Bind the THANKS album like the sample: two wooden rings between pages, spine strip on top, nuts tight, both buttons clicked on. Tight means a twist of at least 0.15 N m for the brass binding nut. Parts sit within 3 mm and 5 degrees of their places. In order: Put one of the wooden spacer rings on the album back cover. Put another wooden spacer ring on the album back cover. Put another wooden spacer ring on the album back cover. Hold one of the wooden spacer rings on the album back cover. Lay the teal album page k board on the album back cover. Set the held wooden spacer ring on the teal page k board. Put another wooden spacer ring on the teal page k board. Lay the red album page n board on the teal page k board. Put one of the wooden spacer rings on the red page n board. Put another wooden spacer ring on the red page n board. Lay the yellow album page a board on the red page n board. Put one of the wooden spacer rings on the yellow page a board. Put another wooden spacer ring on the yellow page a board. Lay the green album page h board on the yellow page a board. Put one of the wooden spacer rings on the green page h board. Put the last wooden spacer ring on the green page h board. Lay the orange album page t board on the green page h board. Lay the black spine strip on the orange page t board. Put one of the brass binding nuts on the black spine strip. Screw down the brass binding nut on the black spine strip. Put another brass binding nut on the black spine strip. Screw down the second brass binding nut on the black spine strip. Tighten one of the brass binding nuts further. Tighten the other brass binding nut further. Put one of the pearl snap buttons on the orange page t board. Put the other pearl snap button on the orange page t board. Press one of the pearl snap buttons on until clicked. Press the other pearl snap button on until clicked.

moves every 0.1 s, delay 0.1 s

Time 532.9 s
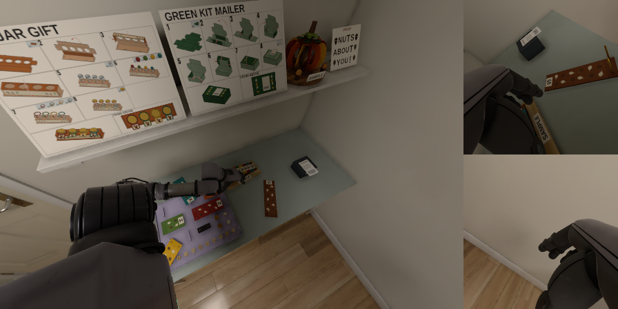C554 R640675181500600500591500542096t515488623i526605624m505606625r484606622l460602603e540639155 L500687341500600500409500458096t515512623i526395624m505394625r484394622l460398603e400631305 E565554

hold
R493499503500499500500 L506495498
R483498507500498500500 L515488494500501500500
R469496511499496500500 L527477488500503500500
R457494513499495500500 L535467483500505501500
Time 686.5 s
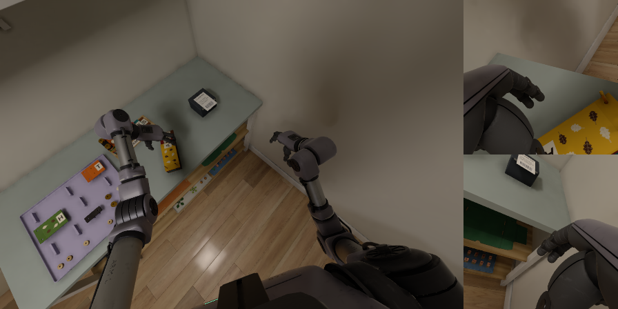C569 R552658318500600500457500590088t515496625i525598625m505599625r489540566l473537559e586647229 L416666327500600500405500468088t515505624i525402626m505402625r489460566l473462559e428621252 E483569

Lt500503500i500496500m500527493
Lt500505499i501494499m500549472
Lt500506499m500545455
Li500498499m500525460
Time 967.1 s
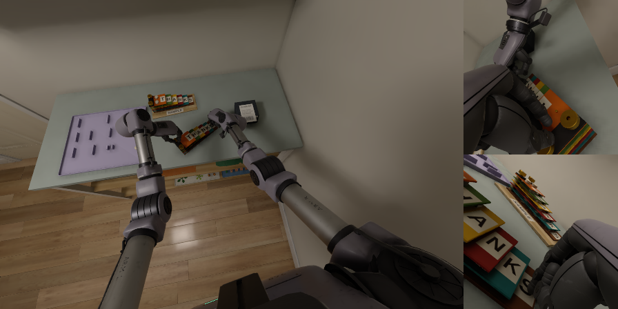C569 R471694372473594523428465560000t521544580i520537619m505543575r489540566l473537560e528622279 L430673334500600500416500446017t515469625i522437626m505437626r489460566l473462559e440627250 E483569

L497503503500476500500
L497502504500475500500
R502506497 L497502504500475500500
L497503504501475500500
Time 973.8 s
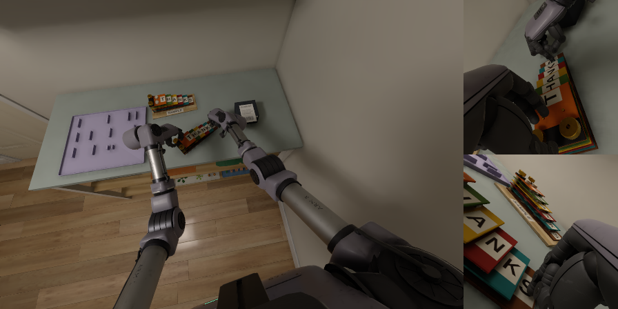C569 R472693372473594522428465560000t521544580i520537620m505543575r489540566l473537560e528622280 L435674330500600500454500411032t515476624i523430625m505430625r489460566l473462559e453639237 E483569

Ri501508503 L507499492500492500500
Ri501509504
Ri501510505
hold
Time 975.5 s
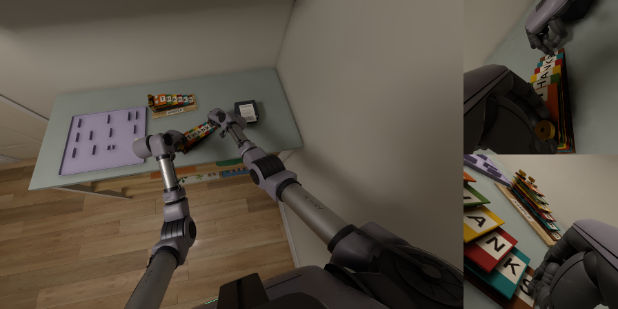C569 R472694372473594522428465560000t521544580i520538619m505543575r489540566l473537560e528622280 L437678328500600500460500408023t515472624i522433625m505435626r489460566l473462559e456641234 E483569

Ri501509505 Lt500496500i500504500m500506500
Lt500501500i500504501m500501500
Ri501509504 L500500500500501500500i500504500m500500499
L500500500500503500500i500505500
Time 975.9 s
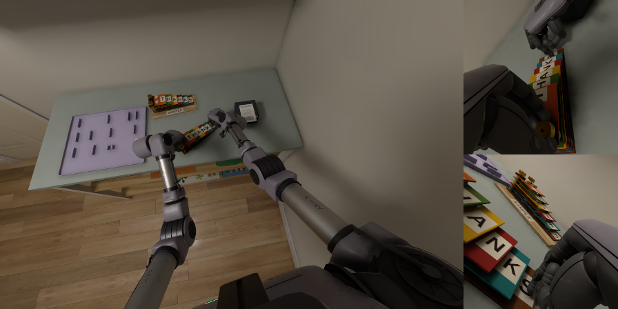C569 R472694372473594522428465560000t521544580i520537620m505543575r489540566l473537560e528622280 L437678328500600500459500409021t515472625i522437626m505437626r489460566l473462559e456641234 E483569

L500500499500512500500
L500501499500523500500t501483495i499507497m500508497r500500499l500500499
L499501499500535500500t503471490i499513495m500513495r500500497l500500497
Ri501508504 L499500499500543500500t504462483i499518492m500517492
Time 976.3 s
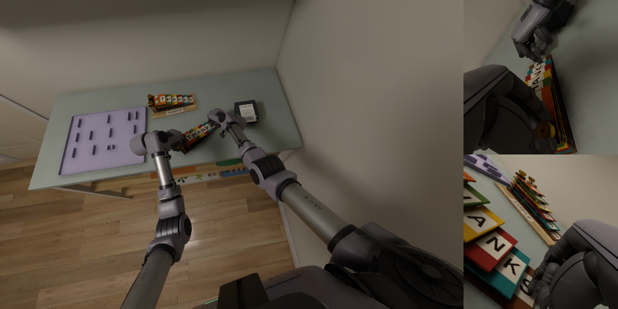C569 R472694372473594522428465560000t521544580i520538619m505543575r489540566l473537560e528622280 L437678328500600500434500425017t515470624i522439625m505439625r489460565l473462558e450638238 E483569

Ri501507504 L499500499500547500500t504460481i498520492m500518491r500500497
L500500500500547500500t504460480i498521491m500520490r500500497l500500498
Ri500506504 L500499500499538499500t504461480l500500498
Ri500506503 L501499500499527499500r500500497l500500498
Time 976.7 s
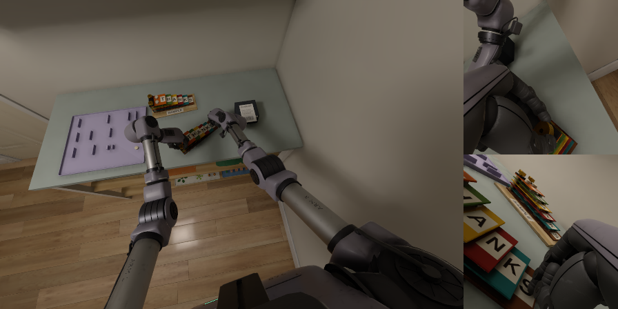C569 R472694372473594523428465560000t521544580i520537619m505543575r489540566l473537560e528622280 L436678328500600500403500476014t516469624i522440625m505439625r489460561l473462555e442626251 E483569

L501499500500514499500i498519492l500499498
Lr500499497l500499498
L502500500500501500500
L502500500r500499498l500499498
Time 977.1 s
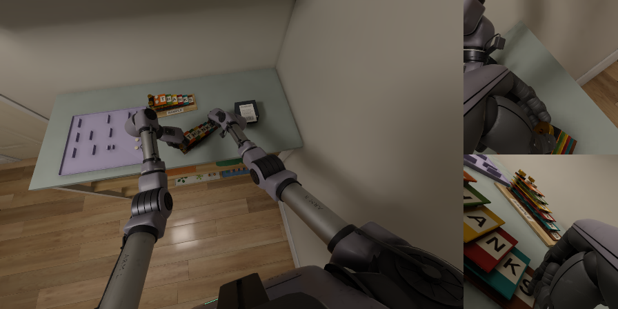C569 R472694372473594523428465560000t521544580i520538619m505543575r489540566l473537560e528622280 L436678327500600500401500488014t516468624i522440625m505439625r488459558l473461553e441622255 E483569

Ri500505503
Lt502469487i499515494m500515493r500499499
Ri500504503 Lt501489497i500505498m500505498r500500501l500500501
Lt500501500i500499500m500499500l500501501
hold
Li500499500m500499500
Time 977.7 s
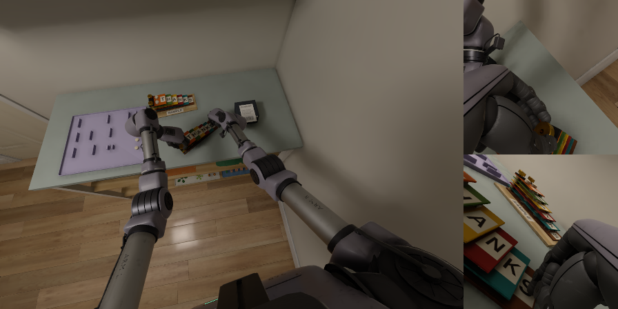C569 R472693372473594523428465560000t521544580i520537620m505543575r489540566l473537560e528622280 L436678328500600500401500488018t516471625i522439625m505438625r488459558l472461552e441622255 E483569

Lt500499499i500499500m500499500
Ri500506503 Lt500501499i500497500m500497500
Lt500505499i501494500m500494500r500501502l500500502
Ri501507503 Lt499506500i501493500m500494500r500501505l500501504
Lt499504500r500501506l500501505
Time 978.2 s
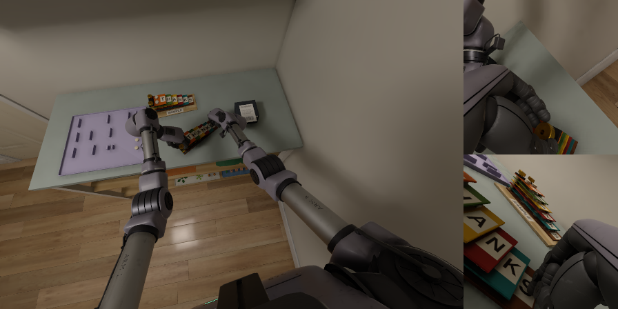C569 R472693372473594523428465560000t521544580i520537620m505543575r489540566l473537560e528622280 L437678328500600500401500488026t516475624i522434625m505433625r488459559l473461553e441622255 E483569

Ri501508504 Lt499501500r500500505l500501504
L500500499t500499500r500500503l500500503
Lr500500502l500500502
Ri501508504
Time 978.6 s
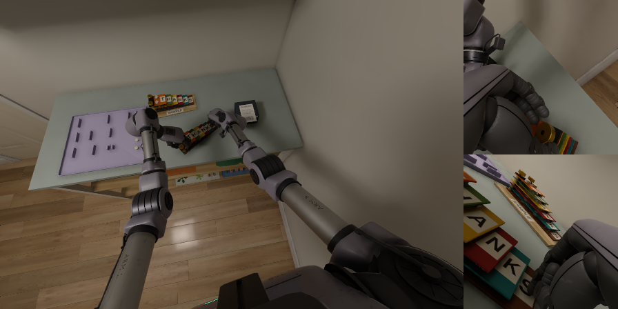C569 R472693372473594522428465560000t521544580i520537620m505543575r489540566l473537560e528622280 L437678328500600500401500488031t515477624i522431625m505430625r489460566l473462559e441622255 E483569

Ri501509504
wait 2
Ri501509504 L498497501500499500500
L496493502500496500500
L497492502500485500500
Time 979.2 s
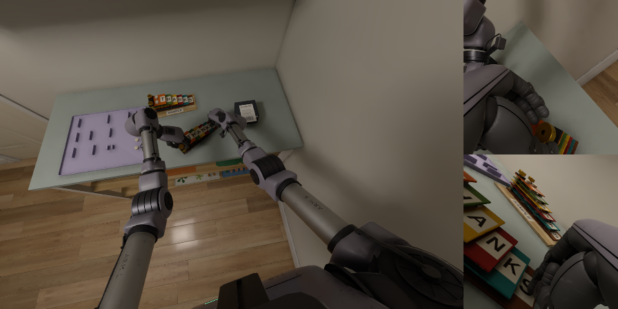C569 R472694372473594522428465560000t521544580i520538619m505543575r489540566l473537560e528622280 L436677328500600500401500486031t515477624i522431625m505430625r489460566l473462559e441622255 E483569

L499495500500473500500
Ri501508504 L501499499500466500500
L501500499500464500500
Ri501507504 L500500500500464500500
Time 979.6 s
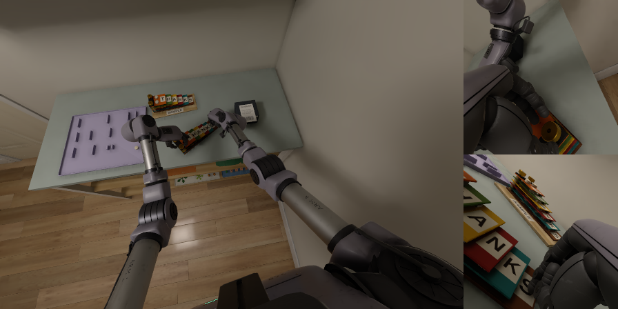C569 R472694372473594522428465560000t521544580i520538619m505543575r489540566l473537560e528622280 L436675329500600500416500446031t515477624i522431625m505430625r489460566l473462559e444633245 E483569

Ri500506504 L500501499500465500500
Ri500506503 L500502500500466500500
L501504500500467500500
L501506499500477500500
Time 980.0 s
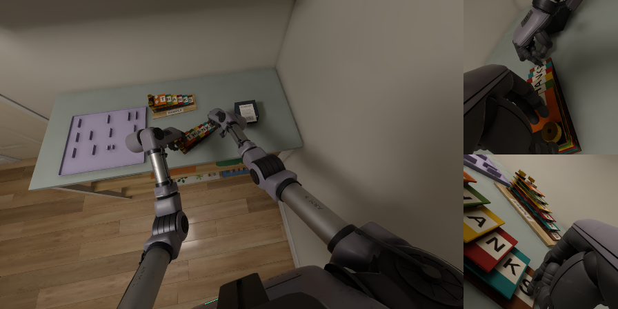C569 R472694372473594522428465560000t521544580i520538619m505543575r489540566l473537560e528622280 L436676329500600500451500413031t515477624i522431625m505430625r489460566l473462559e453640236 E483569

L501508499500489500500
Ri500505503 L500506500
L500503500500499501500
Ri500504503
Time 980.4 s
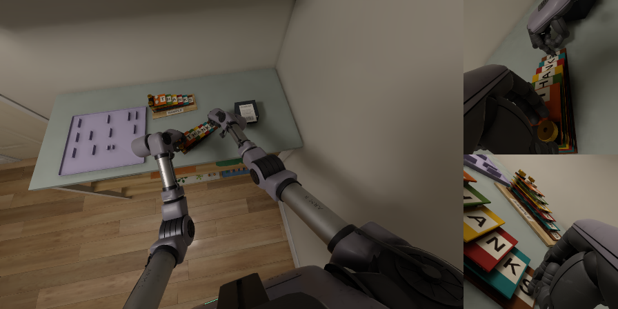C569 R472694372473594523428465560000t521544580i520538619m505543575r489540566l473537560e528622280 L436678329500600500460500408031t515477624i522431625m505430625r489460566l473462559e455641235 E483569

L500501499500500500500
hold
hold
L501501498i500501500m500501500
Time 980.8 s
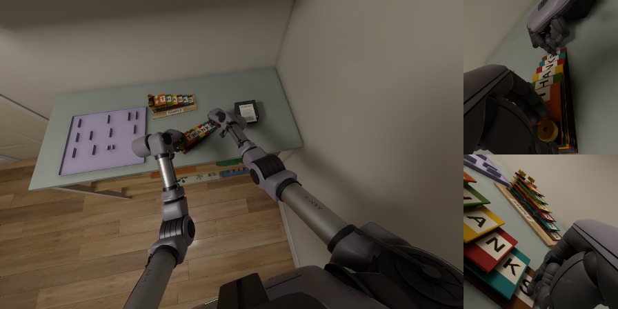C569 R472693372473594523428465560000t521544580i520537620m505543575r489540566l473537560e528622280 L436678329500600500460500408031t515477624i522431625m505430625r489460566l473462559e455641235 E483569

Ri501506503 L502501497t500496500i500504500m500504500
Ri501507503 L502501498500501500500
Li500504500m500505500
Ri501507503 L500500500500501500500t500497500i500504500m500505500
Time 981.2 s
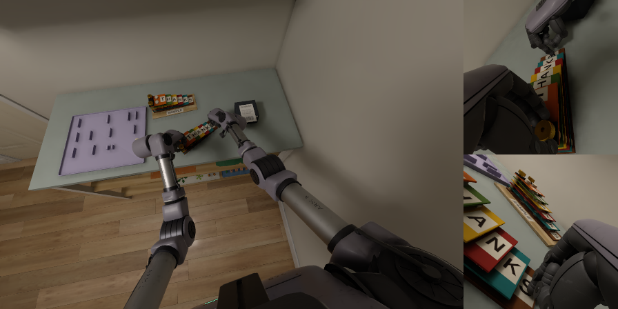C569 R472694372473594523428465560000t521544580i520538619m505543575r489540566l473537560e528622280 L436678328500600500460500409024t515473624i522435625m505435625r489460566l473462559e456641234 E483569

Li500504500m500505500
Lt500497500i500504500m500505500
L500500499500503500500t500502500i500504500m500499500
Ri500506503 L500501498500512500500t500493498i500503499m500504498
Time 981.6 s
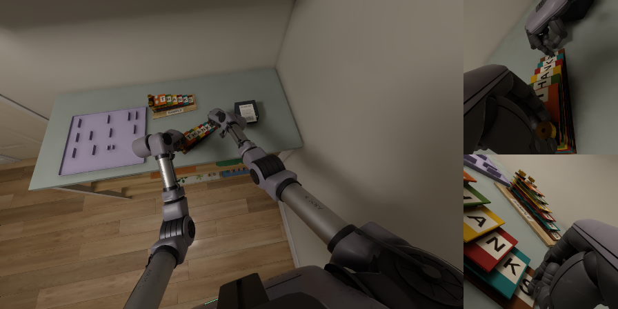C569 R472694372473594523428465560000t521544580i520538619m505543575r489540566l473537560e528622280 L436678328500600500456500410020t515473624i522438626m505437626r489460566l473462559e455641235 E483569

Ri500505503 L500501498500523500500t502476492i499510496m500511494r500500498l500500498
L500501499500534500500t504465485i499517493m500518491r500500497
Ri500504503 L499500499500543500500t504462482i498520491m500520490l500500497
L499499500500548500500r500500497
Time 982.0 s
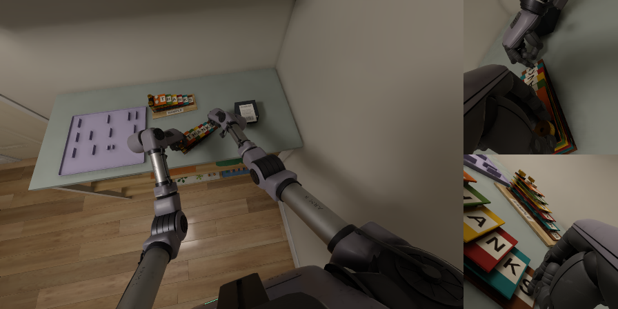C569 R472693372473593523428465560000t521544580i520537620m505543575r489540566l473537560e528622280 L436678328500600500419500442014t517468623i522439625m505439624r489460563l473462557e447636241 E483569

Ri500504502 L500499500499546500500i498520491m500520490r500500497l500500498
Ri500505502 L500499500499538499500l500500498
Ri500506503 L500499499500528499500t503463481r500500497l500500498
L501500499500515500500t502465483i499518492m500518491l500499498
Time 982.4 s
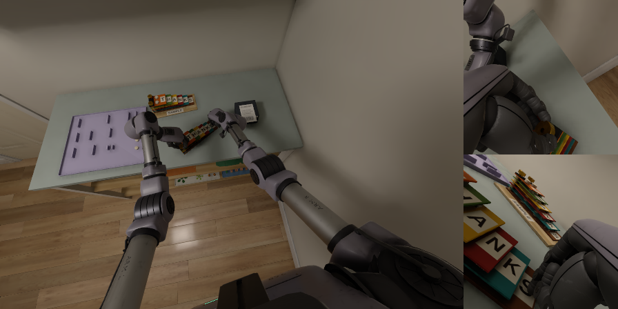C569 R471694372473593523428465560000t521544580i520537619m505543575r489540566l473537560e528622280 L436678328500600500401500484014t517469623i522440624m505439625r489460560l473462554e441623254 E483569

Lt501472488i499515494m500515493r500499497l500499498
Lt501468486i499517494m500517492l500499498
Lt502464483i498519493m500519491r500499498l500499498
Ri501507503 Lt501471487i499515494m500515493
Lt500490497i500505498m500505498r500500501l500500501
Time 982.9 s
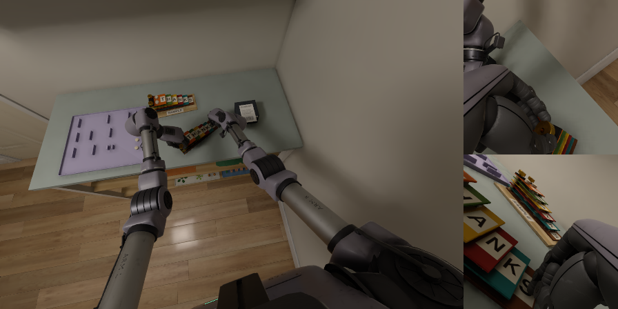C569 R472693372473594523428465560000t521544580i520537620m505543575r489540566l473537560e528622280 L436678328500600500401500488014t517469624i522440625m505439625r488459556l472461551e441621255 E483569

Lt500501500i500500499m500499500
Li500499500
L500500499i500499500m500499500
Lt500500499i500499500m500499500
Ri500505503 Lt500502500i500497500m500497500
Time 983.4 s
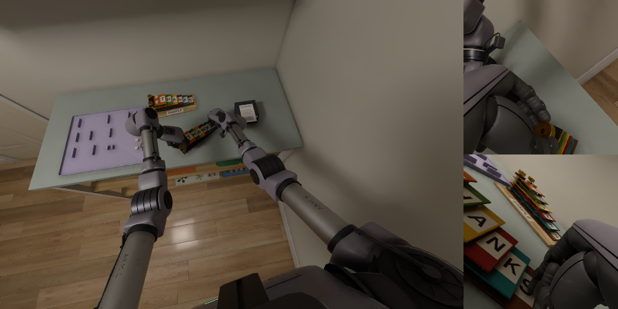C569 R472694372473594523428465560000t521544580i520538619m505543575r489540566l473537560e528622280 L436678328500600500401500488019t517472624i522438625m505437625r488459558l473461553e441621255 E483569

Lt499505500i501493500m500493500r500501502l500501502
Lt498506501r500501505l500501504
Ri500505503 Lt499503500r500501506l500501505
Lt499500500r500500505
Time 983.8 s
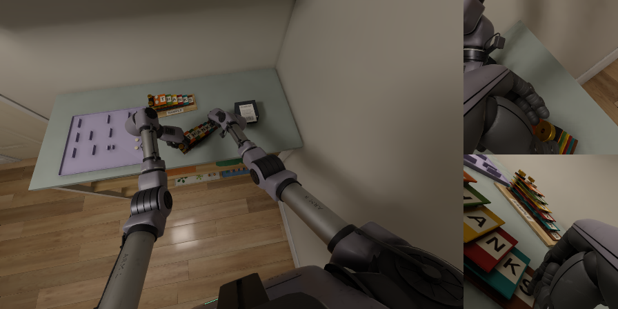C569 R472694372473594523428465560000t521544580i520537620m505543575r489540566l473537560e528622280 L436678328500600500401500489031t516477624i522431625m505431625r489460562l473462557e441621255 E483569

L500500499r500500503l500500503
Lr500500502
hold
Ri501506503 L500500499
Ri501507503
hold
Ri501508504 L500500500
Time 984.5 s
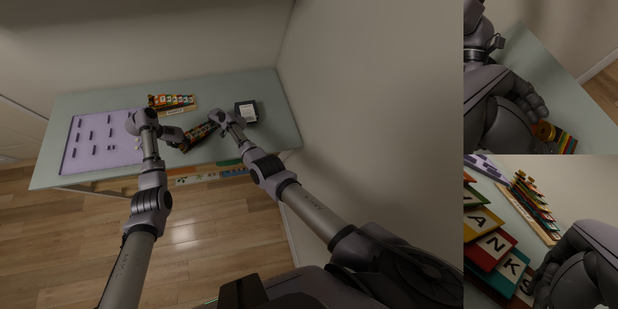C569 R472694372473594523428465560000t521544580i520538619m505543575r489540566l473537560e528622280 L436678328500600500401500488031t515476624i522431625m505430625r489460566l473462559e441621255 E483569

L500497500500499500500
L499494501500496500500
L499493500500484500500
L500495500500472500500
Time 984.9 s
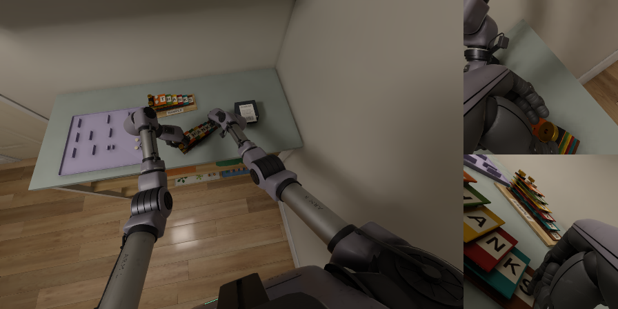C569 R472693372473594522428465560000t521544580i520537620m505543575r489540566l473537560e528622280 L436676329500600500402500480031t515476624i522431625m505430625r489460566l473462559e441624253 E483569

L501498498500466499500
L501500499500465499500
Ri501508504 L500501500500464500500
Ri501509504 L501501500500465500500
